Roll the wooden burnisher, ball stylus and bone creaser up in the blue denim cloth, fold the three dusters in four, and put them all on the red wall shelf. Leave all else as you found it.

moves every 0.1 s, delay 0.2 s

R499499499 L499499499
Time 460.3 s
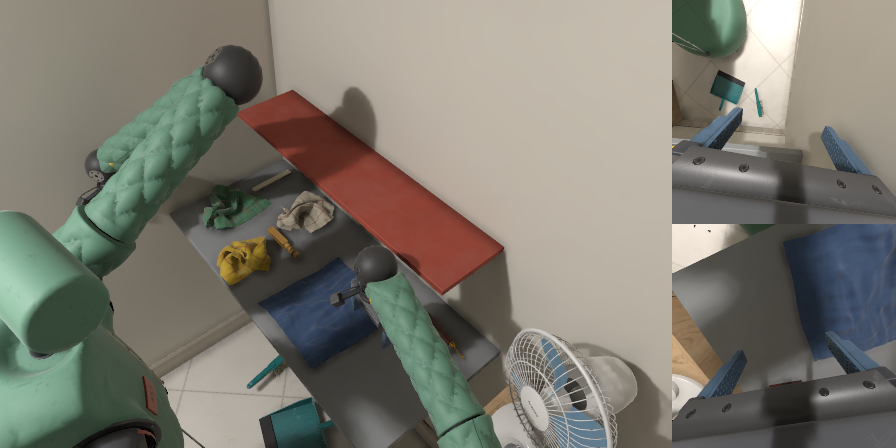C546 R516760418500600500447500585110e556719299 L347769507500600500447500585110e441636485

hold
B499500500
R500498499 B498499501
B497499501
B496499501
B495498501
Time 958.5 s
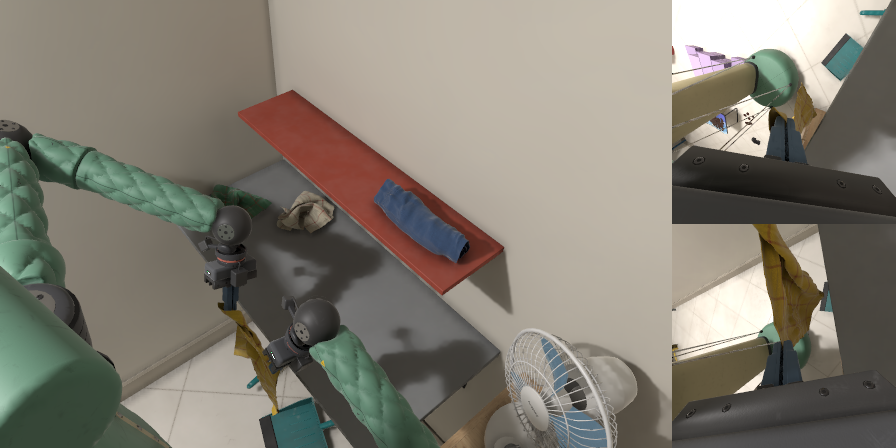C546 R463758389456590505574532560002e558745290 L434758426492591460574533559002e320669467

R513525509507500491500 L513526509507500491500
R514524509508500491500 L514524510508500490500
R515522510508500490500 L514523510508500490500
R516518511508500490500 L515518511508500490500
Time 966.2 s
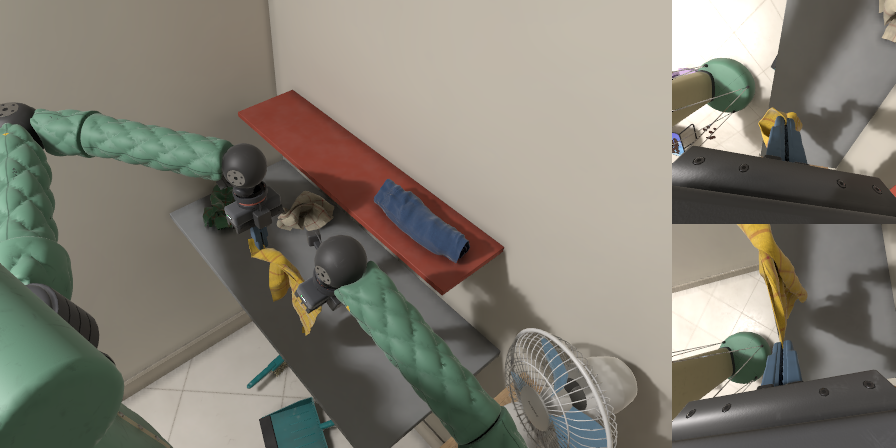C546 R486718405478594527578500563002e572715300 L454719444506600493579500562002e328661471

hold
hold
hold
hold
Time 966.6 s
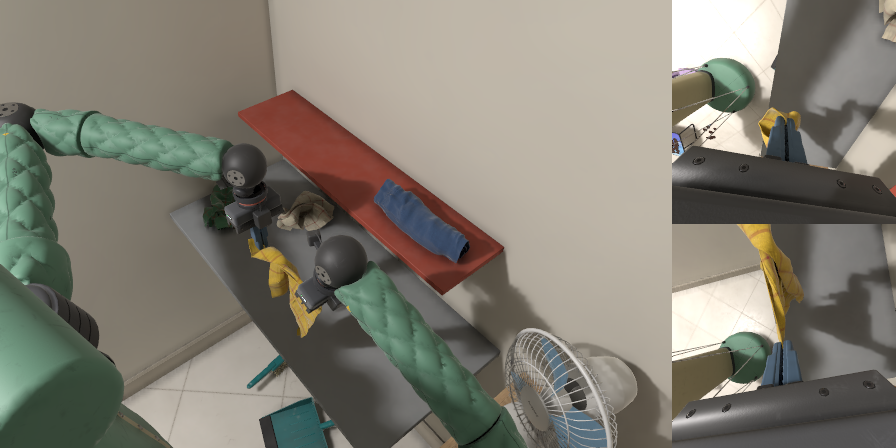C546 R487718405478594527578500563002e572715300 L454718444506600493579500562002e328661471

hold
hold
hold
hold
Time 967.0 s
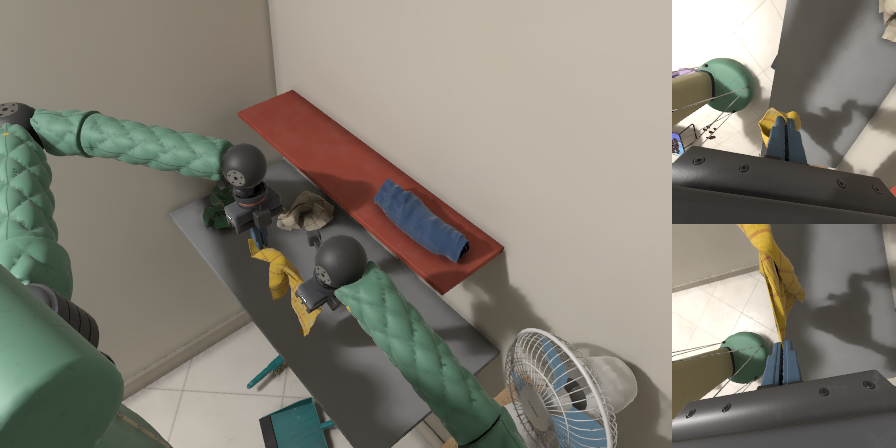C546 R487718405478594527578500563002e572715300 L454718444506600493579500562002e328661471

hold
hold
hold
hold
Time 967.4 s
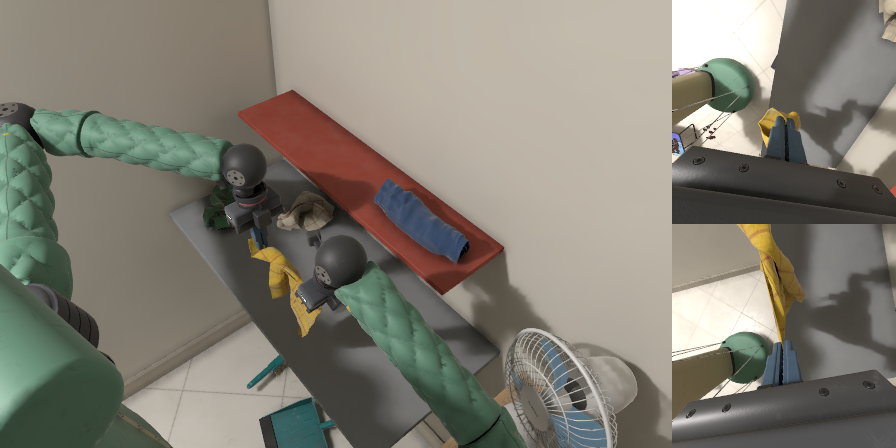C546 R487718405478594527578500563002e572715300 L454718444506600493579500562002e328661471

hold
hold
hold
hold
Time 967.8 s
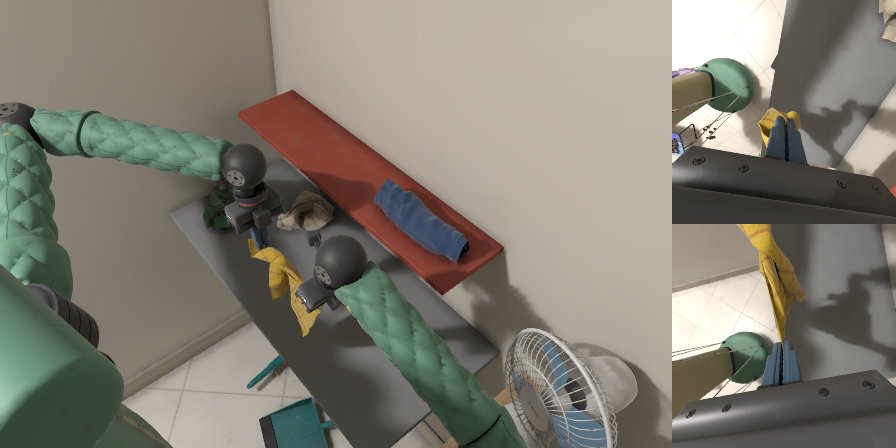C546 R487718405478594527578500563002e572715300 L454718444506600493579500562002e328661471

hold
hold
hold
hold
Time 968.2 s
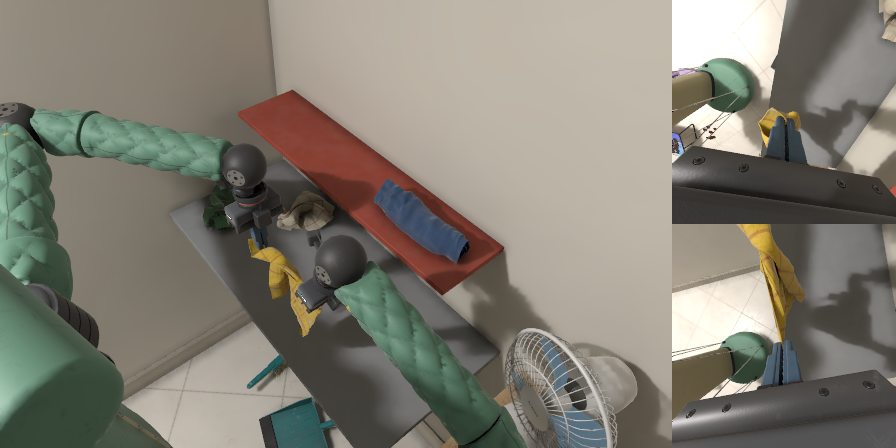C546 R487718405478594527578500563002e572715300 L454718444506600493579500562002e328661471

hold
R501498499 L501500500500499500500
R501496499501500500500 L502502499498499498500
R500493501502500501500 L505506497495499496500
R500490502502500502500 L507510495492499494500
R499487503503500502500 L510513494490499492500
R499486504503500503500 L511514493488499490500
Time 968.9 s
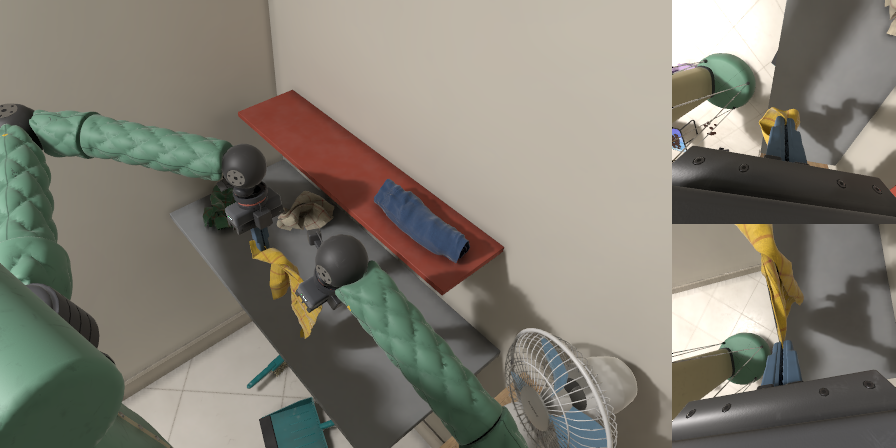C546 R487717405478593528578500563002e572714300 L455720444509599489578500562002e326662471

R499486505503500503500 L511512492487499490500
R499486505503501503500 L510511492488500490500
R499485505503501502500 L511510492488500490500
R499485505503500502500 L511510492487500489500
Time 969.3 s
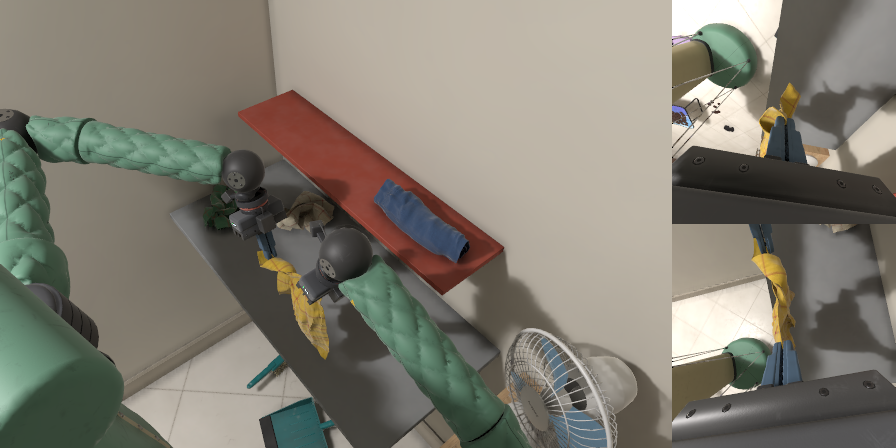C546 R487712407474591531578500563002e572714301 L460726441522594473577500563002e323664469

R499485506503499502500 L510509492487500490500
R500486506502500502500 L509508492487500490500
R500486506502500502500 L510508492487500490500
R500486505503500502500 L510508492488499490500
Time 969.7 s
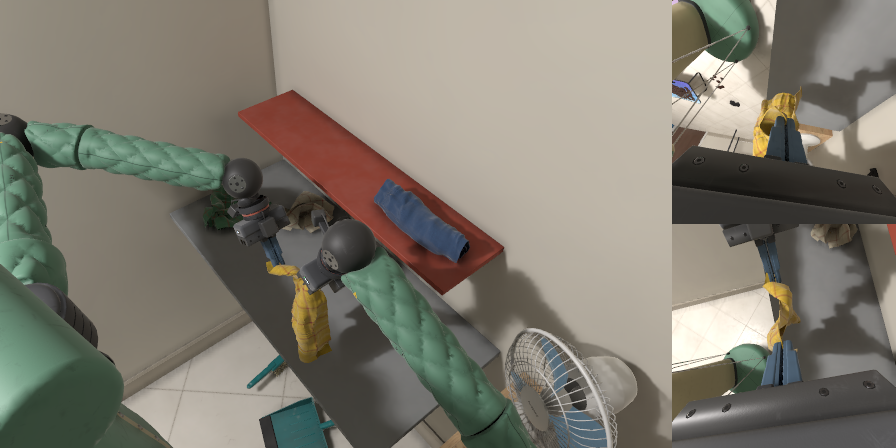C546 R486706410472589535578500563002e572713303 L464731439535583457578500563002e321666468

R499486506503500502500 L511508492487499490500
R499486507503500502500 L510507492487500490500
R498487508503500503500 L511506491488500490500
R497488508504500503500 L511506491488500490500
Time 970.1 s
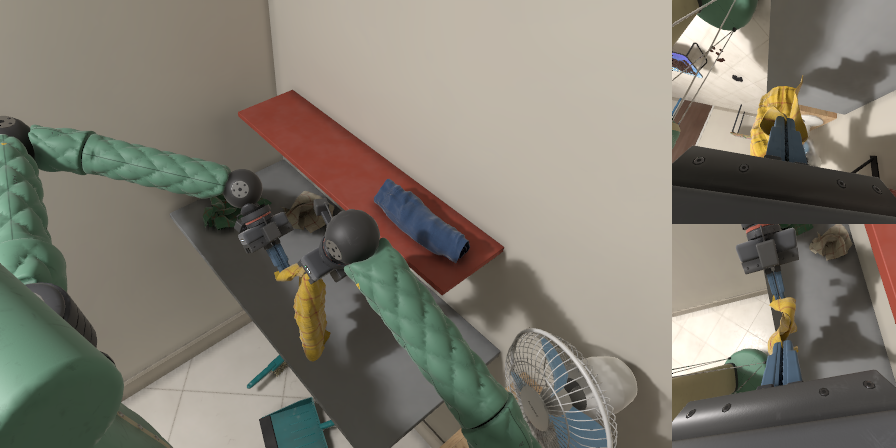C546 R486701413469587538578500563002e572711304 L469735436546568443577500563002e321667468

R497489508504500503500 L510505492489500491500
R498490507504500503500 L509505493490500492500
R499493504 L506503494493500495500
R499495502502500501500 L503501496496500497500e510500506
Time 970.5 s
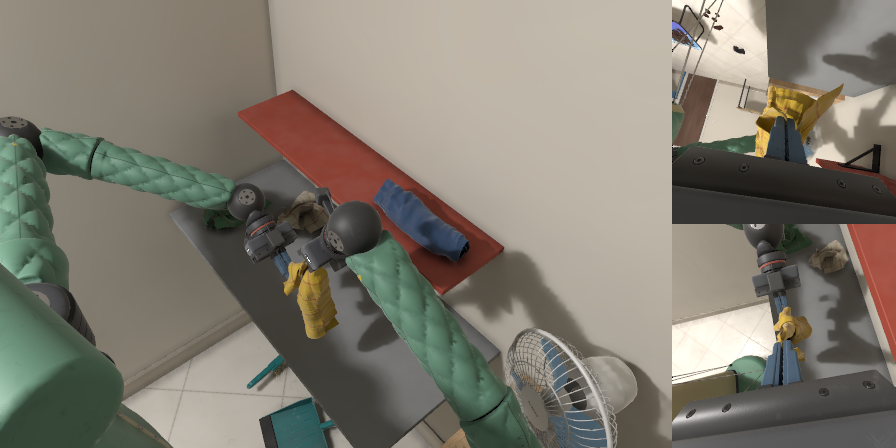C546 R485697418466584542578500563002e570711307 L473738433555550433578500563002e324669470

hold
hold
hold
hold
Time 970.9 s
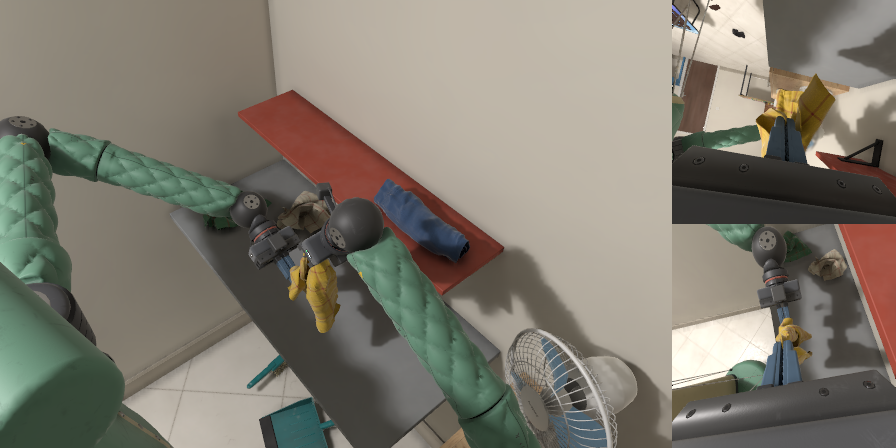C546 R485695420464582544578500563002e570712307 L475739432558541429578499563002e326669471

hold
hold
hold
hold
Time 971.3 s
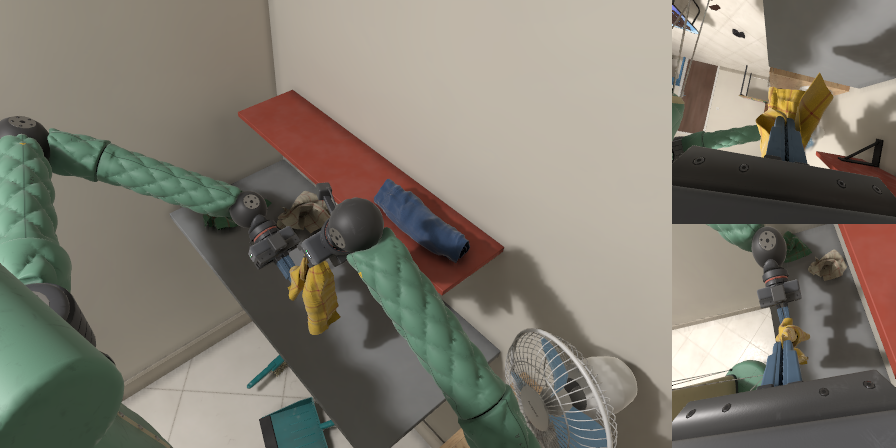C546 R485695420464582544578500563002e570712307 L475739432558541429578500563002e326669471

L500499498500500500513
hold
hold
hold
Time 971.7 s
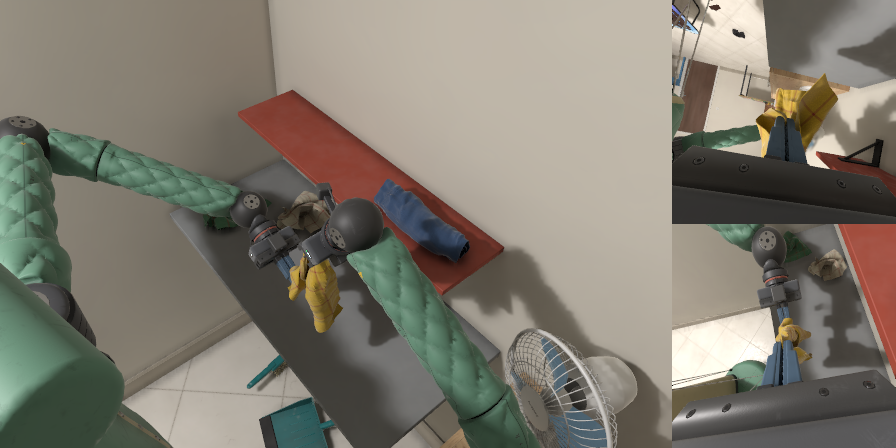C546 R485695420464582544578500563002e570712307 L475739432558541429578500563002e326669471

L499498499500500500515
hold
hold
hold
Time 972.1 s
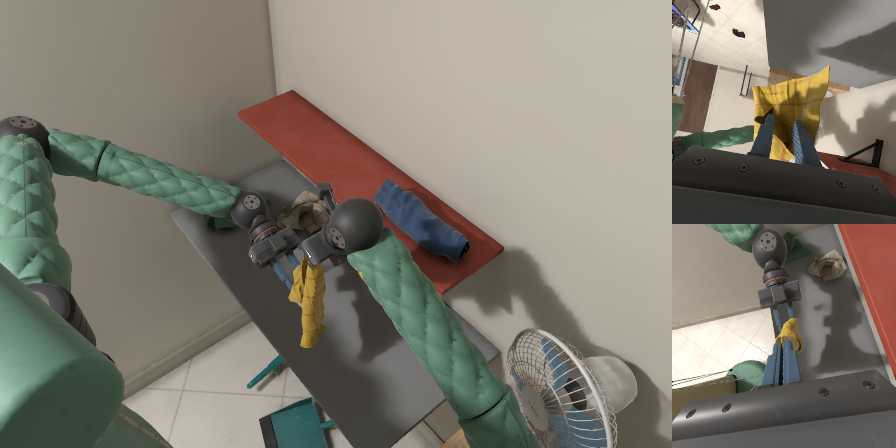C546 R485695419464582545578500563002e570712307 L475739432558541429578500563030e326669471

hold
hold
L498498500
L496498502
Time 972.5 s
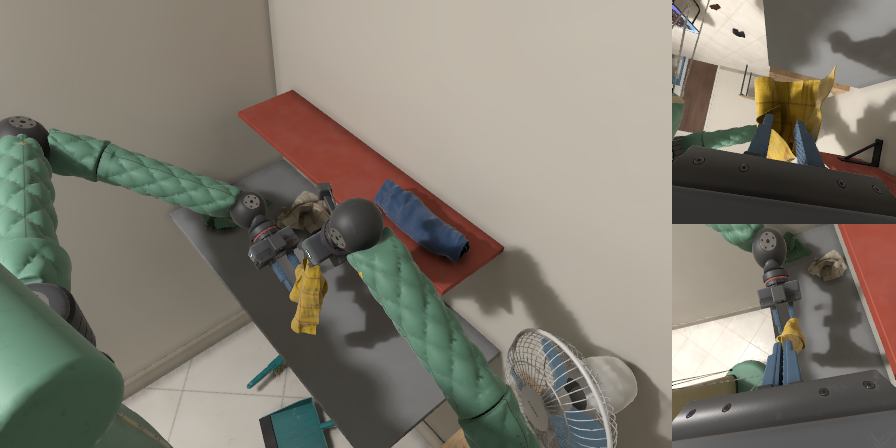C546 R485695419464582545578500563002e570712307 L475739432558541429578500563030e326669471

L493497505500500500503
L491497508500500500503
L489498510499500500503
L488500512
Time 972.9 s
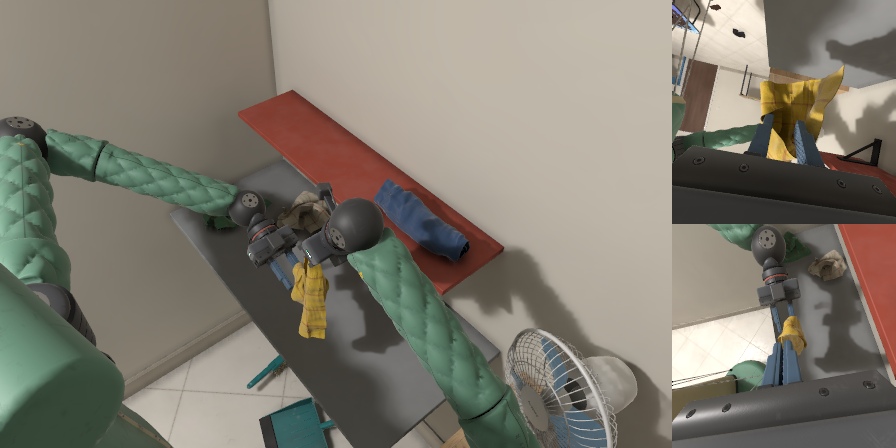C546 R485695419464582545578500563002e570712307 L474739433558541429578500563030e325669470

L488503513
L488506514
L487509514
R500498498 L486510515500500500497
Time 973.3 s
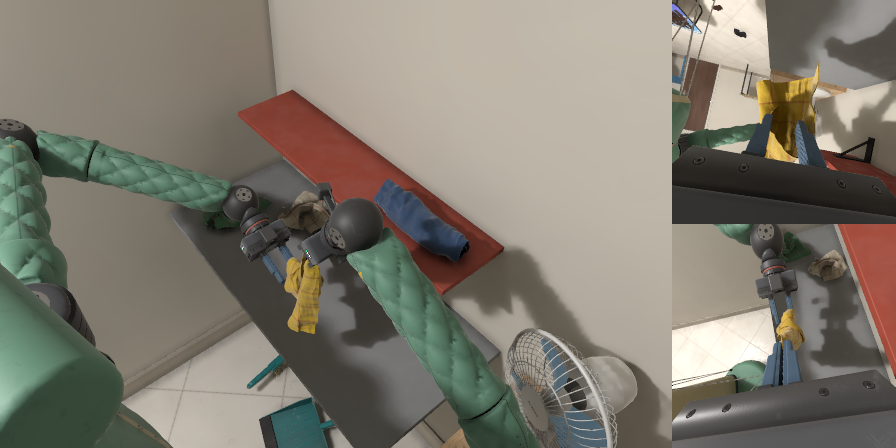C546 R485695419464582545578500563002e570712307 L469739439558540429578500563033e321669468

L486510515
L488509514
L489508513
L491505509
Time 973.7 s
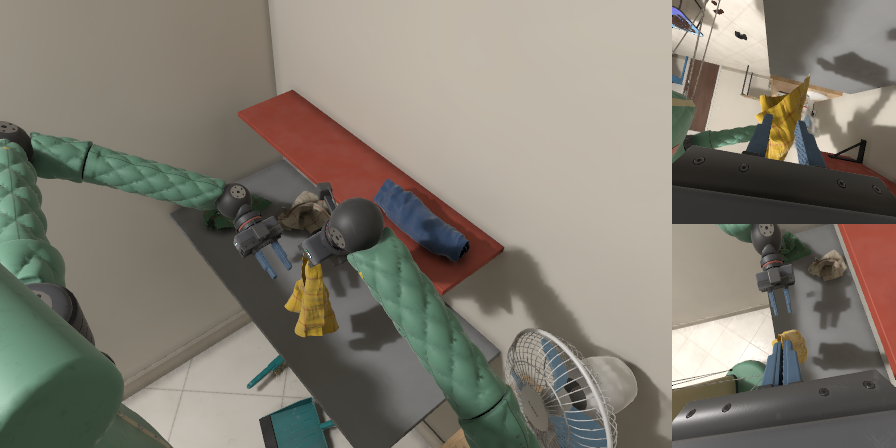C546 R485695419464582545578500563002e570712307 L463744445558540429578500563030e318670466

L494503506
L497501502
hold
hold
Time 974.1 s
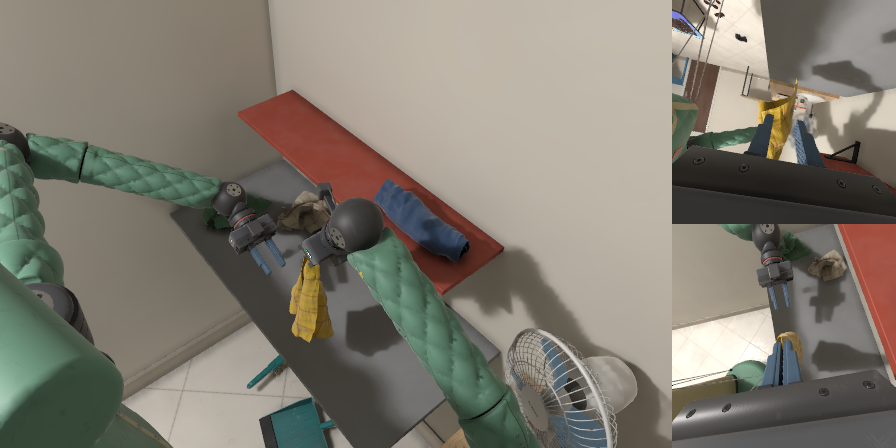C546 R485695419464582545578500563002e570712307 L460747450558540429578501563030e317670465

hold
hold
hold
hold
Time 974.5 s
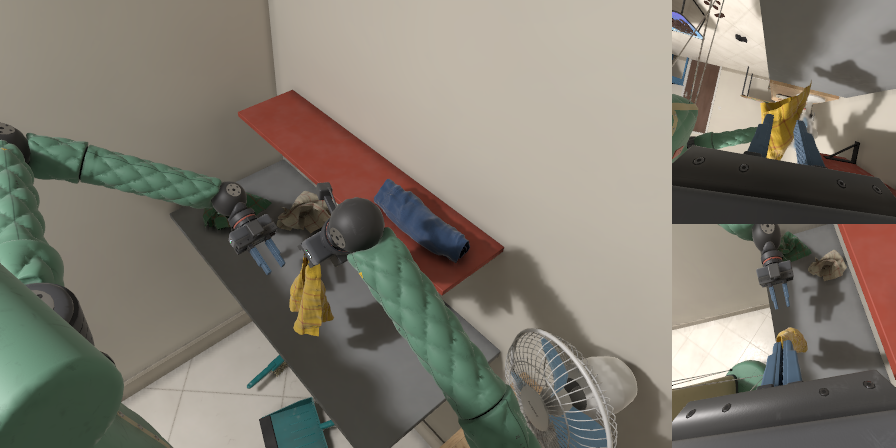C546 R485695419464582545578500563002e570712307 L460747450557540429578501563030e317670465

hold
hold
hold
hold
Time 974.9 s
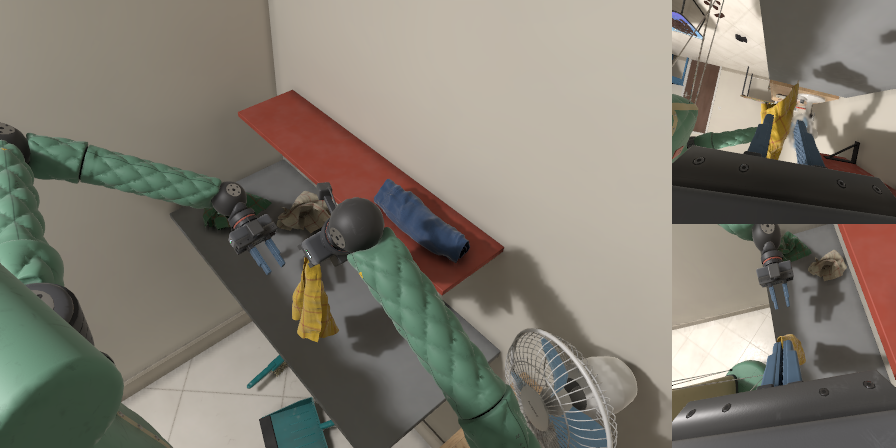C546 R485695419464582545578500563002e570712307 L460747450557540429578501563030e317670465

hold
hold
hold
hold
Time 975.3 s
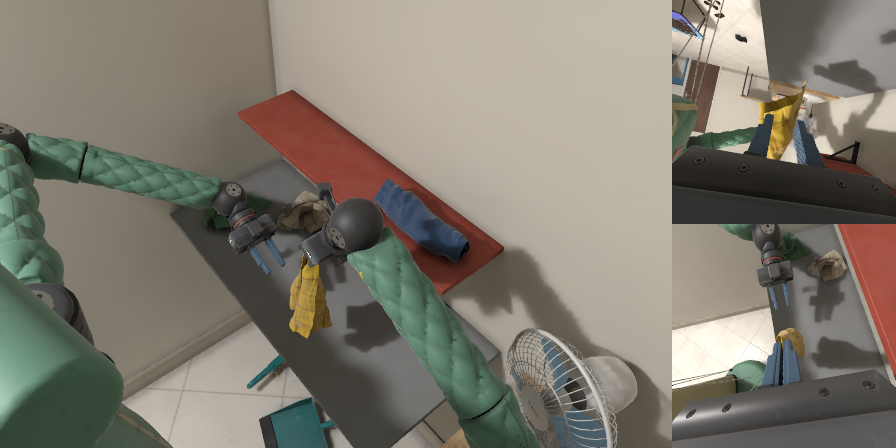C546 R485695419464582545578500563002e570712307 L460747450557540429578501563030e317670465

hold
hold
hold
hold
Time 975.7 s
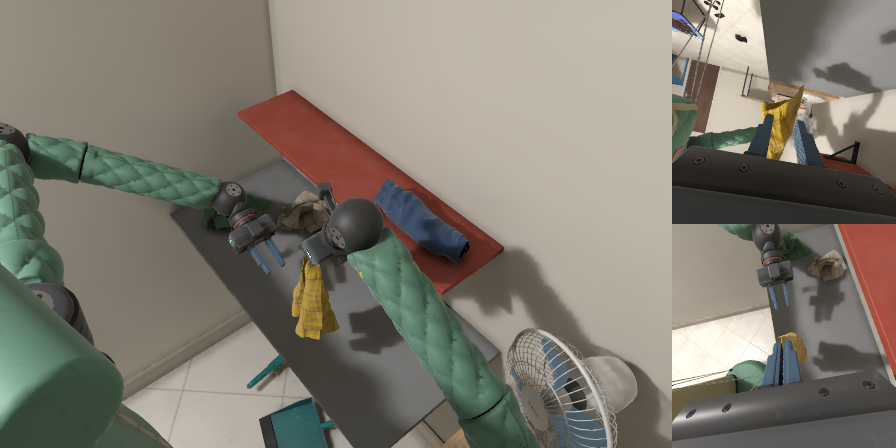C546 R485695419464582545578500563002e570712307 L460747450557540429578501563030e317670465

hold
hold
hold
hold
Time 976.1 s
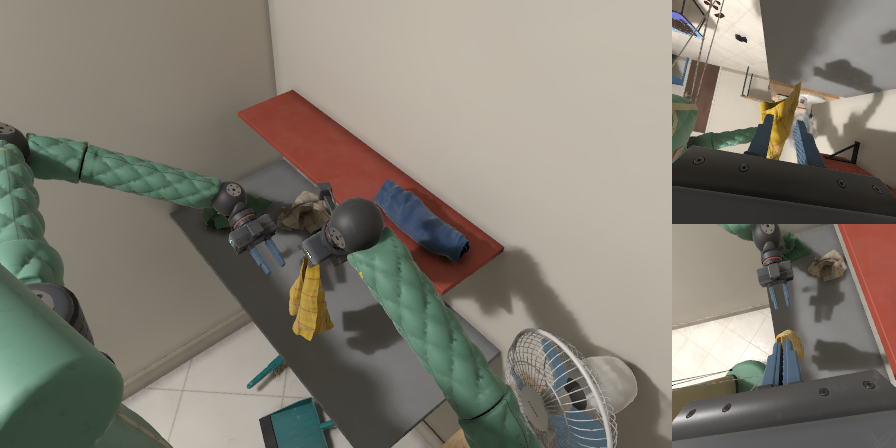C546 R485695419464582545578500563002e570712307 L460747450557540429578501563030e317670465

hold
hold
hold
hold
